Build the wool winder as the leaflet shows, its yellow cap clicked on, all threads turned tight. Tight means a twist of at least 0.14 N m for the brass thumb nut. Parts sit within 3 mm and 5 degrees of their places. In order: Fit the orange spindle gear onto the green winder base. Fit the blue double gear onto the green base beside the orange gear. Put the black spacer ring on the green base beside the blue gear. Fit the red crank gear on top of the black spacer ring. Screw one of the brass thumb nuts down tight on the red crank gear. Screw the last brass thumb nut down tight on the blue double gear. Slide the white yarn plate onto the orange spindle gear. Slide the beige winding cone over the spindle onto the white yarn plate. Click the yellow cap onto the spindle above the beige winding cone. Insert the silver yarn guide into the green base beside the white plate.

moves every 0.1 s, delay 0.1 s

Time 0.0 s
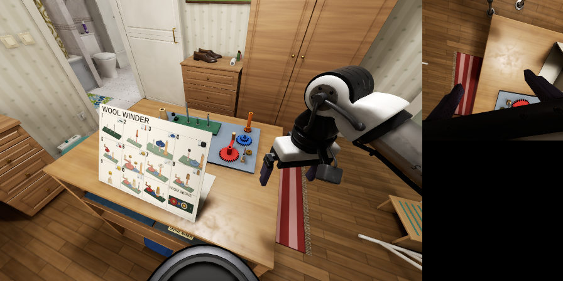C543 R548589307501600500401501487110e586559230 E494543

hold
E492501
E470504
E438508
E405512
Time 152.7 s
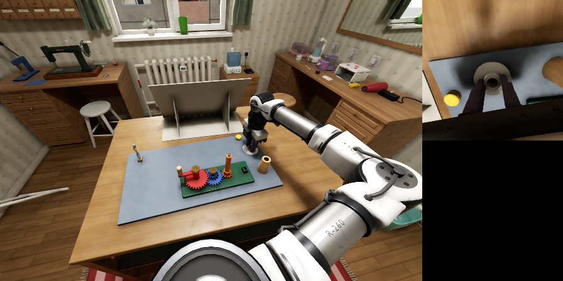C544 R544633373500600501534501406028e582572290 E500544

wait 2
R498484497e500495499
R495467492e500487496
R487455483
R480451474
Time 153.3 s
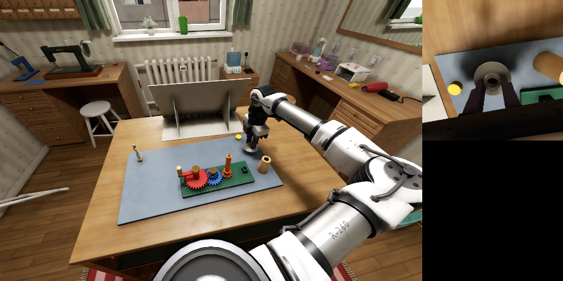C544 R541621369500600501534501406028e582566288 E500544

R475452467
R471456462
R469461459
R468466457
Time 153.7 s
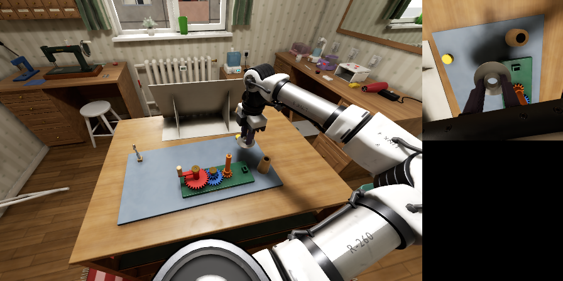C544 R529602353501600501534501406028e583555280 E500544

R468475459
R472486463e500491490
R481500475
R489510487
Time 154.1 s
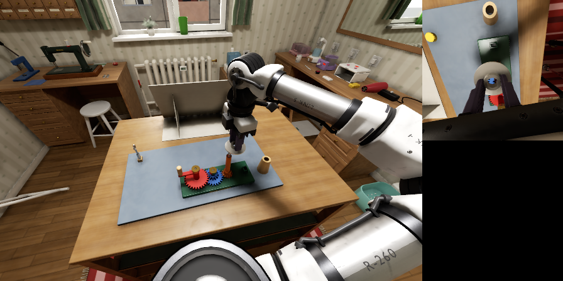C544 R518596338501600501534501406028e583550275 E500544

R495509495
hold
hold
R500500500
R498502500
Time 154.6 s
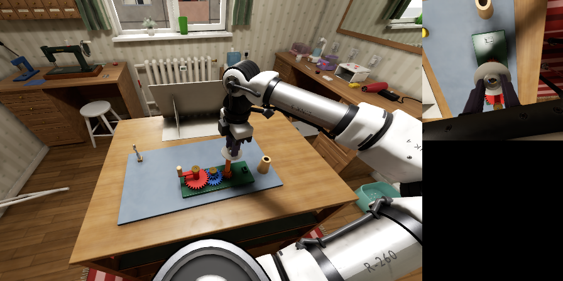C544 R517598336501600500534500406028e583551275 E500544

R496503500
R495503499
R496503499
R498504500
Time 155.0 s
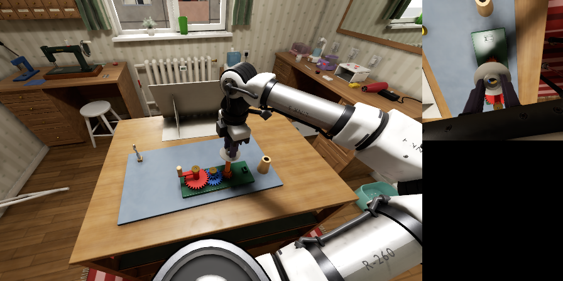C544 R516600336501600500534500406028e583551276 E500544

R499505501
R500505500
R500505500
R500506500
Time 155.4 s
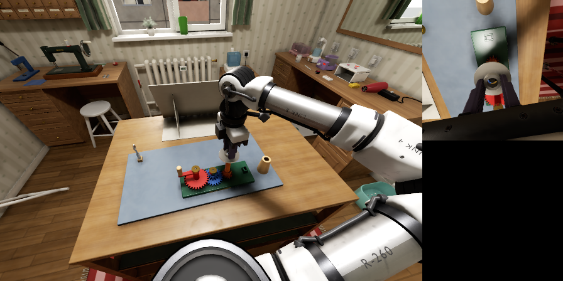C544 R515602336501600501534500406028e583552276 E500544

R500506500
R500505500
R500504500
hold
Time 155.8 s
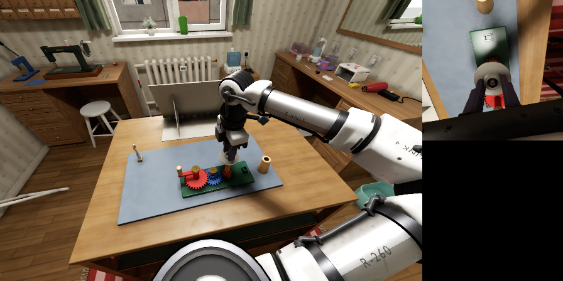C544 R515604336501600500534500406028e583552276 E500544

hold
hold
R500513500
R500527500
R500536500
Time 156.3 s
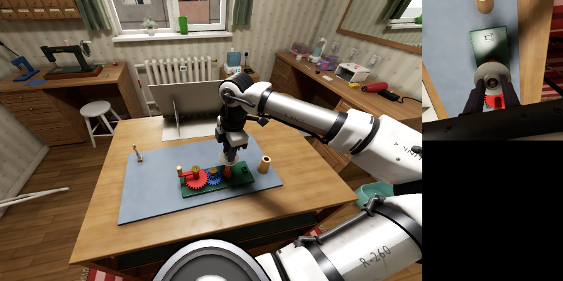C544 R515608336500600500534500406028e584555277 E500544

R500536499
R500528499
R500518500e503512502
R500508500e501507502
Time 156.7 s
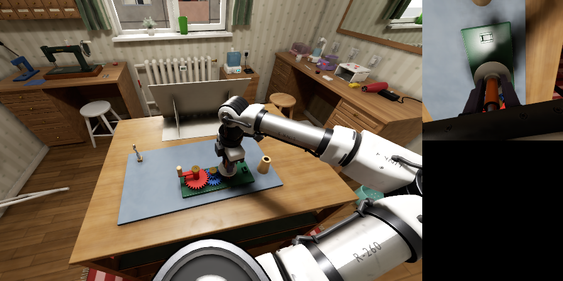C544 R515621336500600500534500406028e585560278 E500544

R500502500
hold
hold
R500501500500500500511
hold
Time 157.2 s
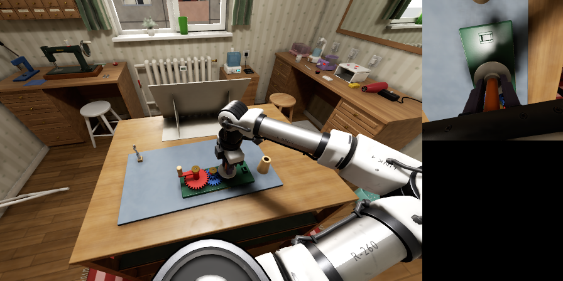C544 R515623336500600501534501406028e585561278 E500544

hold
hold
R500493500
R500480500
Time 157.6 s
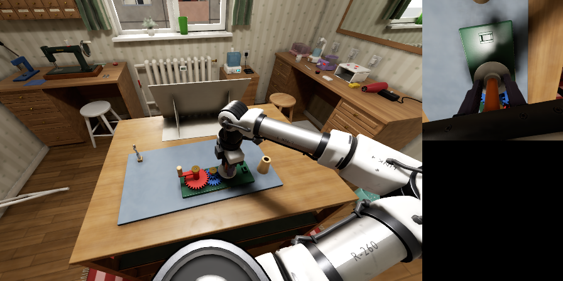C544 R515622336500600501534500406039e585560278 E500544

R500467500
R500459500
R501460500
R503465501
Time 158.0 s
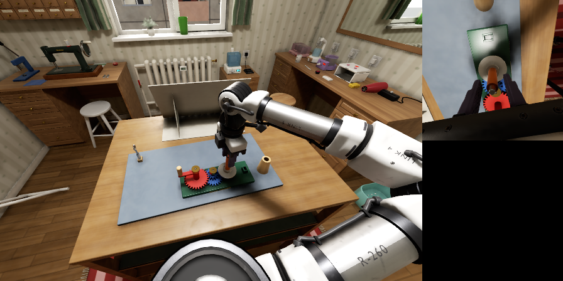C544 R515606336500600501534500406039e584553276 E500544

R513476503500499500515
R528489506500498500500e506507488
R544503510500497500500
R554515513500496500500
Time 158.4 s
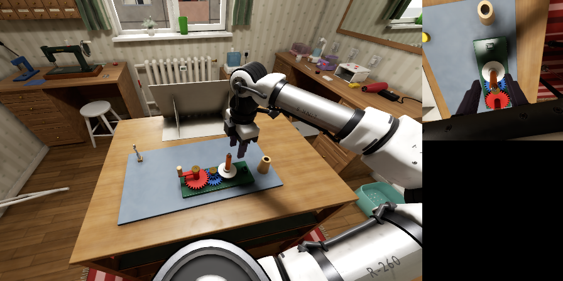C544 R527600339500600501537501407054e586554271 E500544

R557522512500496500500
R554527512500496500500
R543527510
R528524506500498499500
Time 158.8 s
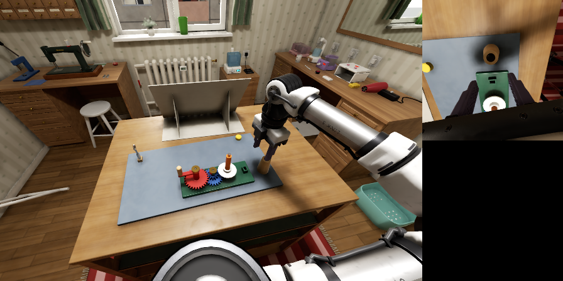C544 R549610344499600500541501409054e590563264 E500544

R514516503
R505507501
hold
hold
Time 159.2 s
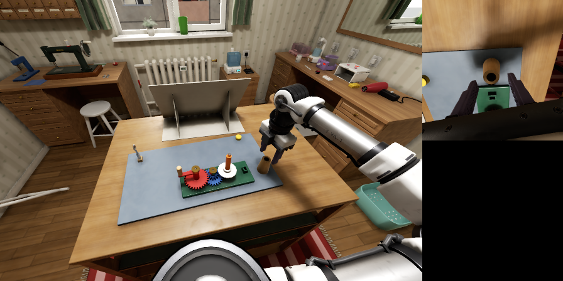C544 R552614345500600500542500409054e590566263 E500544

R499512502
R499523503
R499524502
R500517500
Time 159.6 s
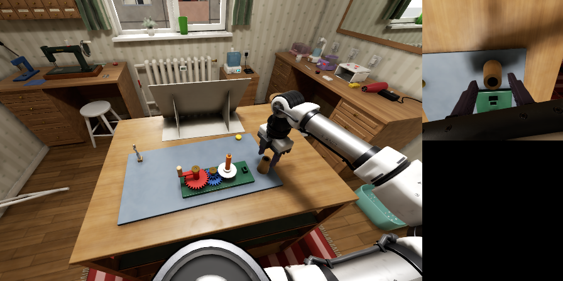C544 R552622346500600500542500409054e591569264 E500544

R500509500
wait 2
R500500500500500500460
R500500500500500500460
R500500500500500500460
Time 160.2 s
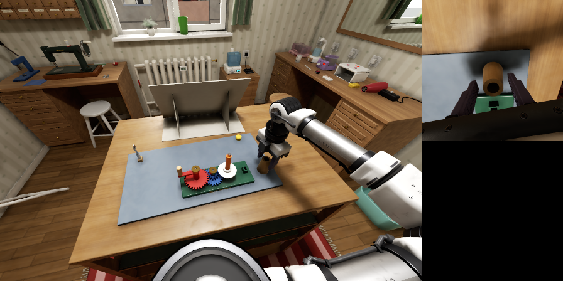C544 R552624346500600501542500409054e591570264 E500544

hold
R500500500500500500460
R500500500500500500490
R500500500500500500490
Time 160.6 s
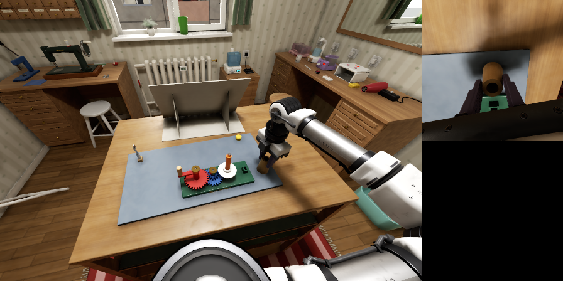C544 R552624346500600501542500409035e591570264 E500544

R500500500500500500490
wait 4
R497485499e499495501
R493469498e498489502
R484457496500499500500
R474451494500498500500
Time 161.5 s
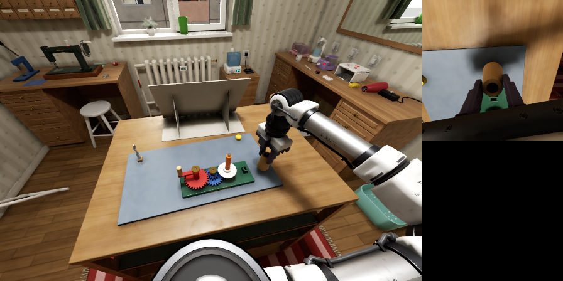C544 R549613345501600501543501410035e590565264 E500544

R465451492500497500500
R460454491500497500500
R457459490499497501500
R455464489499497501500
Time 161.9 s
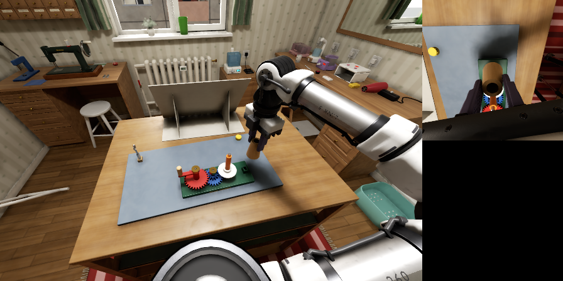C544 R532593341501600501547500412035e586553269 E500544

R457475489500497500500
R463487491500498500500
R475500495500498501500
R487509497
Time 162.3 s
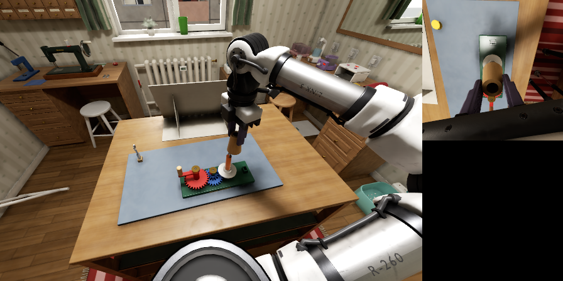C544 R517586336501600501550500413035e581546275 E500544

R496509499
hold
R500500500
hold
R500500500
R500503500
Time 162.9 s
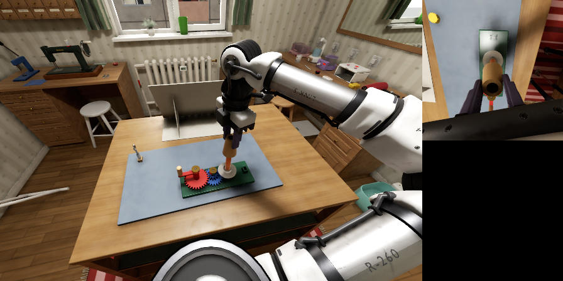C544 R516589336500600501550501413035e581547275 E500544

R500505500
R501505500
R501505500
R500506500
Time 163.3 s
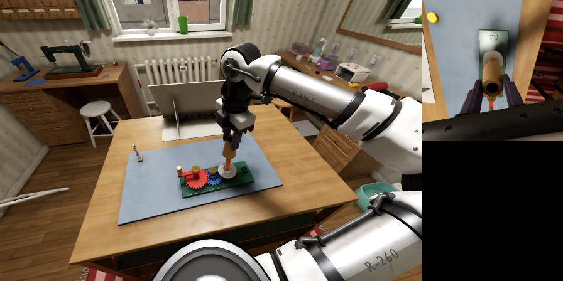C544 R516591336500600501550501413035e582548275 E500544

R500506500
R500505500
R500505500
R500505500
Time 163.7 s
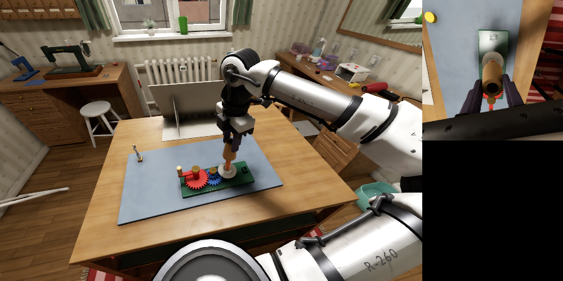C544 R516593336500600501550500413035e582549275 E500544

R500505500e501505502
R500503500
hold
R500500500
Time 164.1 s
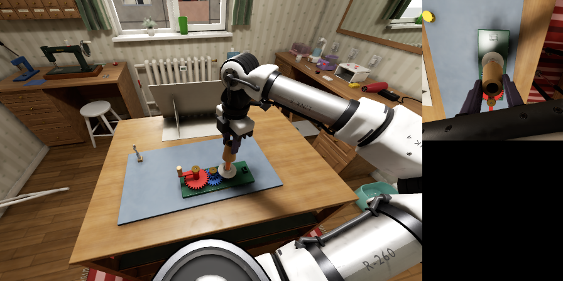C544 R516595336500600501550501414035e583550276 E500544

hold
R500502500
R500511500
R500522500
R500528500
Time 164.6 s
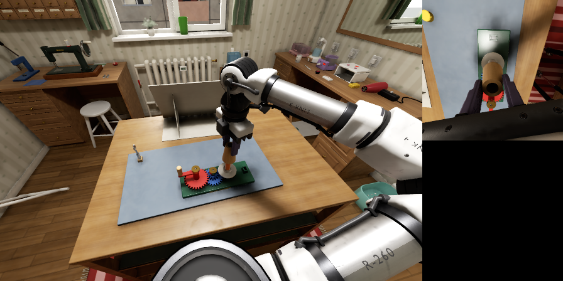C544 R516600336500600501550500414035e583552276 E500544

R500530500
R500523500
R499514500
R500506500
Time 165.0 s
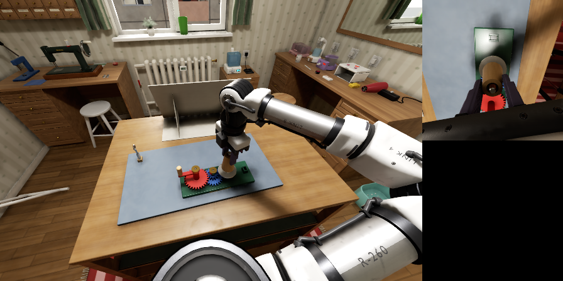C544 R516609336500600501550501413035e584556276 E500544

hold
hold
R500500500500500500511
hold
hold
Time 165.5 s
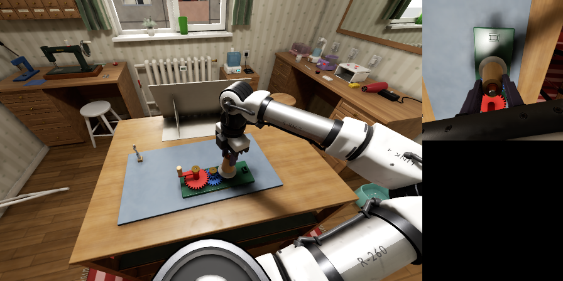C544 R516610336500600501550501413035e584556276 E500544

hold
R500494500
R500483500
R500476501
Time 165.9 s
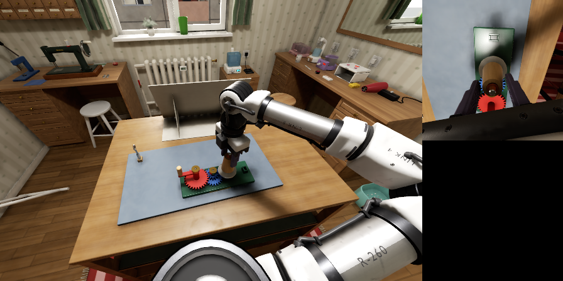C544 R516608336500600501550501413046e584554276 E500544

R501477503
R504486513
R510497528499499499500e496504516
R514508540499498499500
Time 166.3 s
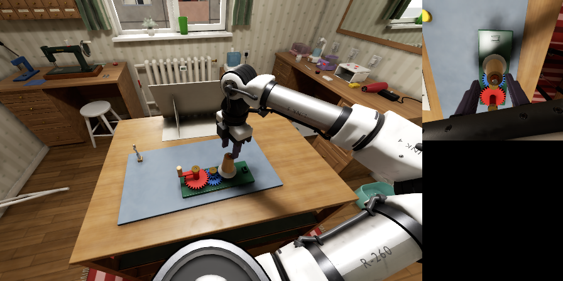C544 R517600340500600501550501414046e582553279 E500544

R515516548500498500500
R517520551501498500500
R518524552501497500500
R517526551
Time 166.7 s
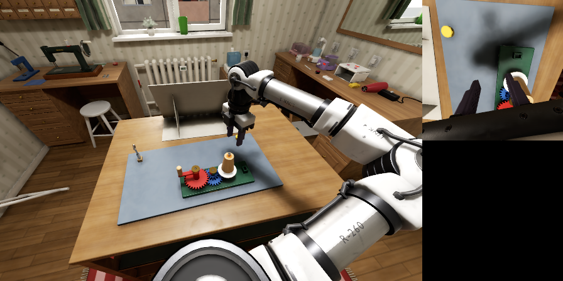C544 R523606361500600500553500415046e578558291 E500544

R517528550500498499500
R516529547500498499500
R514529544501498500500
R511526535501498500500
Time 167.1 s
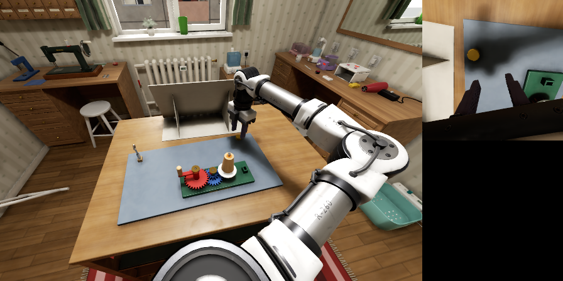C544 R530618382500600499556499417046e572565304 E500544

R508521523
R504514512501499499500
hold
R500501501
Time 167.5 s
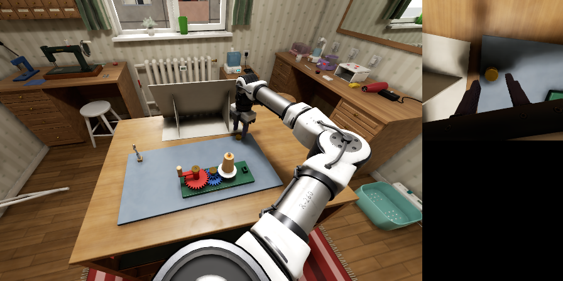C544 R533626391500600500557500418046e569569308 E500544

hold
hold
R500510500
R499519500
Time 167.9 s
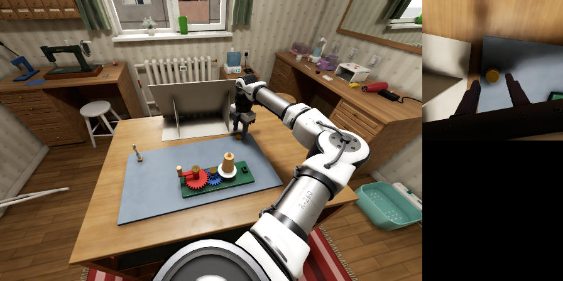C544 R533627391501600500557500418046e569570308 E500544

R499520500
R500514500
R500508500
hold
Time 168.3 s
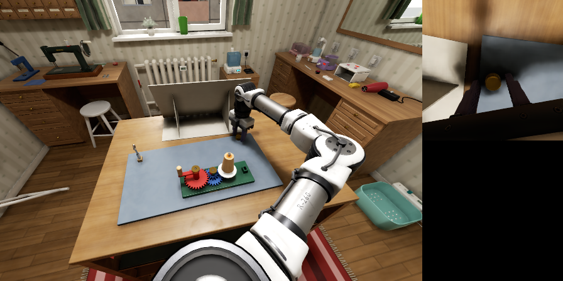C544 R532634391500600500557500418046e569573308 E500544

hold
R500499500500500500460
R500499500500500500460
R500500500500500500460
hold
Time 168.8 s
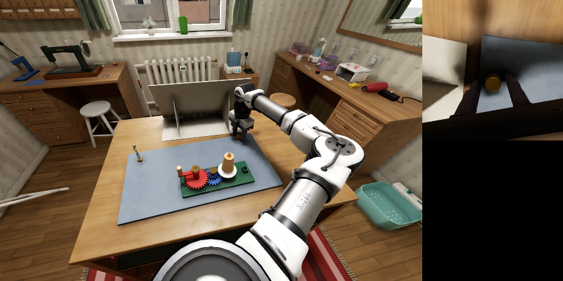C544 R532634391500600500557500418042e569573308 E500544

R500500500500500500465
hold
hold
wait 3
R498487494500498500500
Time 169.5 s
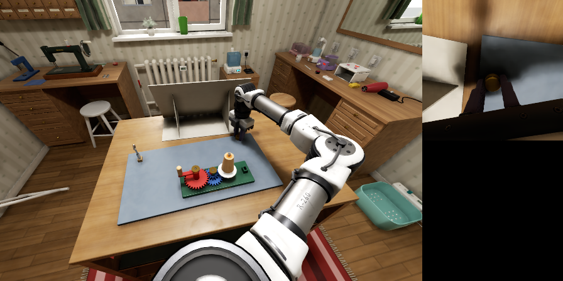C544 R532634391500600500557500418027e569573308 E500544

R495474486500496500500
R491464474500492500500e511484483
R489462464500488501500
R486462457500486501500
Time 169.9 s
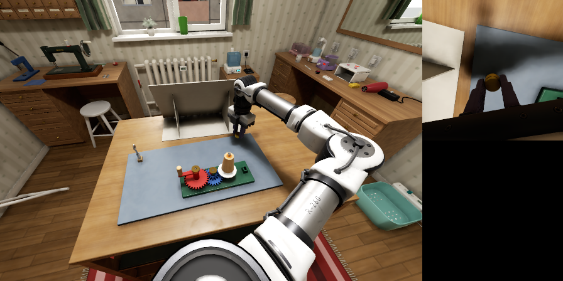C544 R529620381500600501567501425027e574566301 E500544

R485463454499485500500
R484465453499485500500
R484467452499484501500
R484469451499484501500
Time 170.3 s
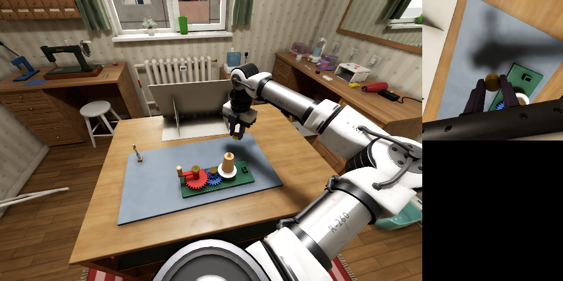C544 R523605360501600501582500442027e579558289 E500544

R483472450499484500500e509492477
R484480453499485500500
R487489460499487501500
R491499473499491501500
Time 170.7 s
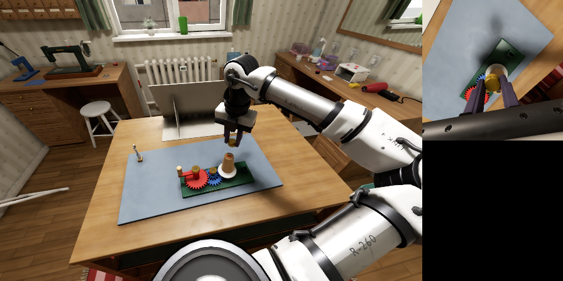C544 R517597340501600501592500461027e583556280 E500544

R494507485499495500500
R497508493
R499503498500499500500
R500500500
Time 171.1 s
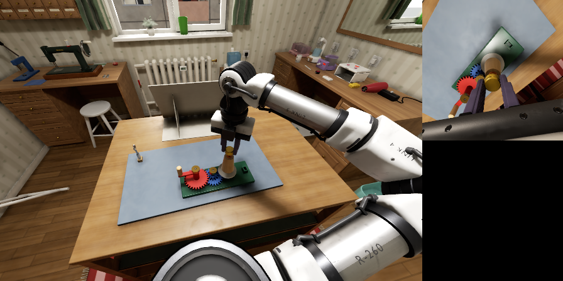C544 R516599336501600501594499466027e584557279 E500544

hold
R500501500
R500503500
R501505500
R501507500
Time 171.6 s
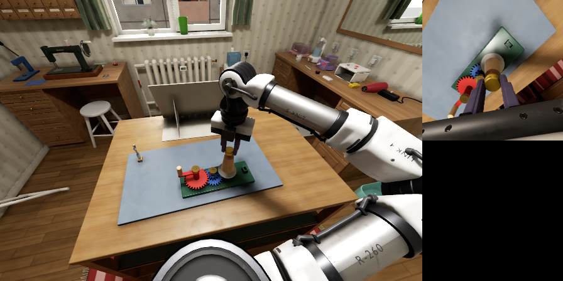C544 R516600336501600501594499466027e584557279 E500544

R500508500
R500507500
R500506501
R500506500
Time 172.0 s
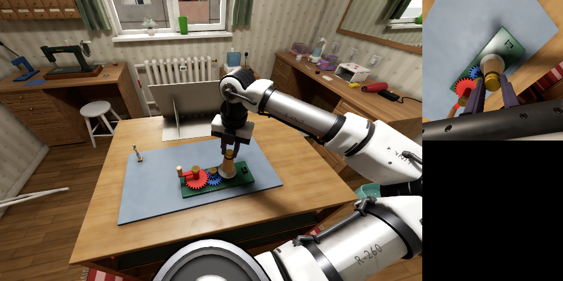C544 R516603336501600501594500466027e585559279 E500544

R500506500
R500509500
R500510500
R500510500
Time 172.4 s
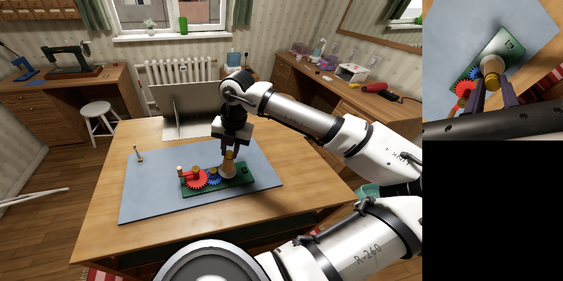C544 R516604337501600501594500466027e585559279 E500544

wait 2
R500505500
R500500500
R500499500
hold
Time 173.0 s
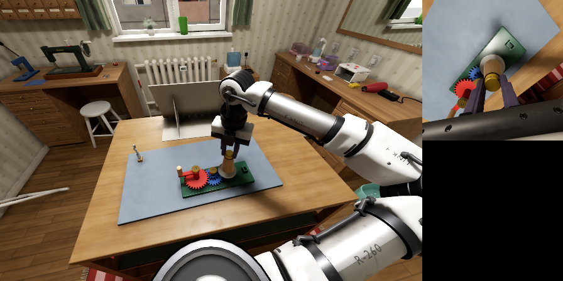C544 R516603336501600501594500466027e585559278 E500544

hold
R500499500500500501510
hold
hold
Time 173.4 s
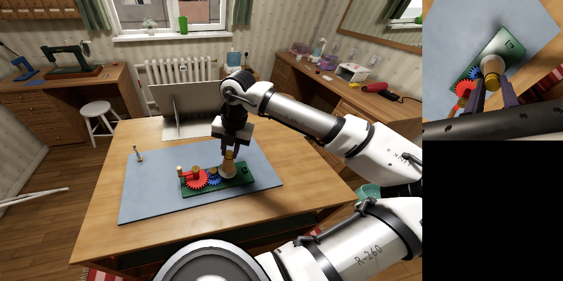C544 R516603336500600501594500466029e585559278 E500544

hold
hold
hold
R499496500
R498488500
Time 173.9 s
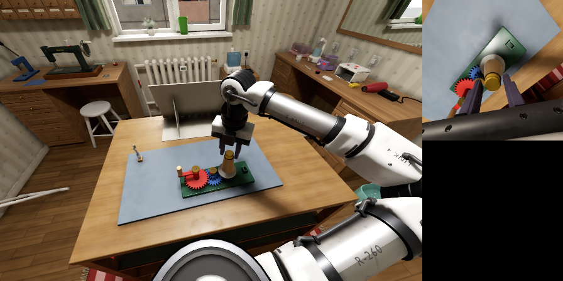C544 R516602336500600501594500466037e585559278 E500544

R489484503500498499489
R473487507500495499500
R457492511500491500500
R446497513500489500500
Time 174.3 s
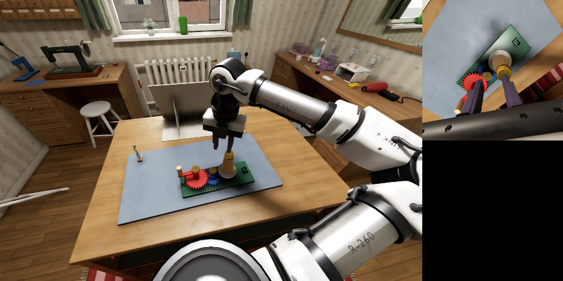C544 R505597339501600501596500473026e579554288 E500544

R441500514500488500500e466493550
R440502514500488500500e461495549
R440504514500488500500e458497546
R440505514500488500500
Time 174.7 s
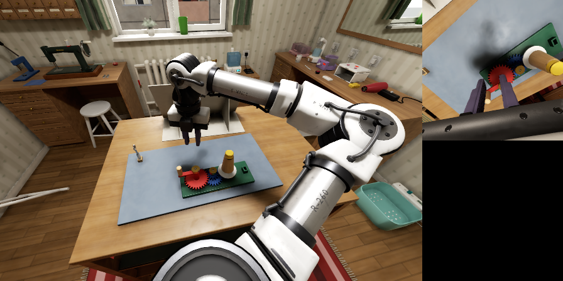C544 R479597344501600500600499491026e561551309 E500544

R440506514500489501500
R440507514500489501500
R441508514500488500500
R441510514501488500500
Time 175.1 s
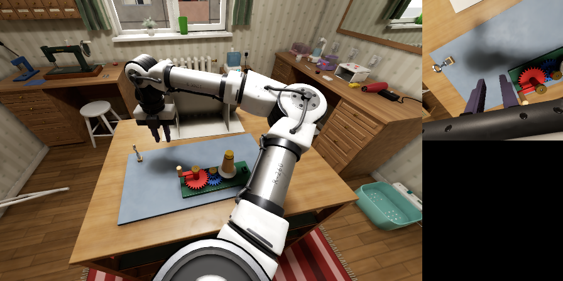C544 R453600349501600500600499508026e539551324 E500544

R443512514501488501500
R446513513500489501500
R456513511500491500500
R470512507501494500500
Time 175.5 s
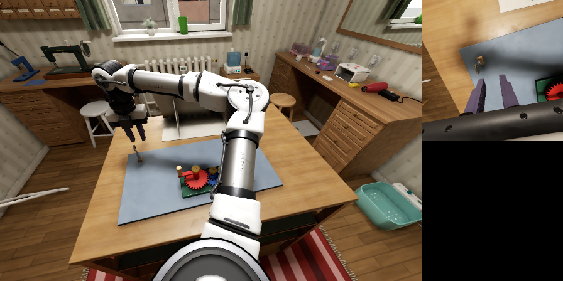C544 R430605354501600500597499524026e517554332 E500544

R485509504
R495504502
hold
R500500501500499500500
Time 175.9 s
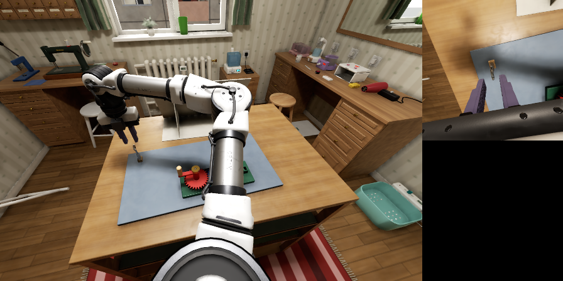C544 R426607355501600501597499526026e513555333 E500544

hold
hold
R500513500500502500500
R500524500500504500500
